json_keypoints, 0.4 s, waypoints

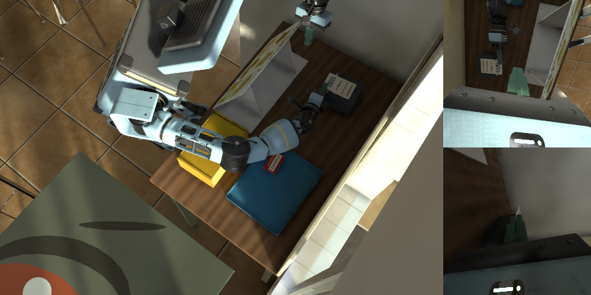R 680 76 920, 32 94 -14, 4 14 99, 0. L 581 100 1150, 0 -27 -96, -88 46 -13, 0. Base. Camera 530 -786 2269, -13 37 -92, 98 20 -6
{"right": {"points": [641.6, -36.4, 937.3, 679.1, 74.8, 910.3, 680.0, 77.5, 930.0]}, "left": {"points": [580.2, 131.9, 1265.3, 571.7, 104.7, 1148.3, 589.3, 95.5, 1150.9]}, "base": [0.0, 0.0, 0.000]}

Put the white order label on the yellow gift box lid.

{"right": {"points": [641.5, -36.4, 943.2, 679.1, 74.8, 916.0, 680.0, 77.6, 936.3]}, "left": {"points": [580.3, 132.3, 1265.4, 571.7, 105.1, 1148.4, 589.5, 95.8, 1151.0]}, "base": [-0.1, 0.0, 0.000]}
